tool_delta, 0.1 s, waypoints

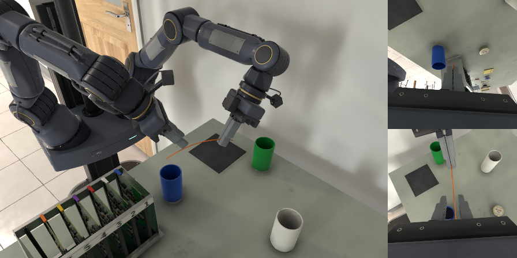R -38 444 514, 59 80 14, 29 -4 -96, 24. L 68 475 541, -46 83 -31, 31 -17 -94, 0. Camera 1479, -1 63 78, 100 1 0

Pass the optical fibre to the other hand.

R476503416500499500500 L507540477496532536499
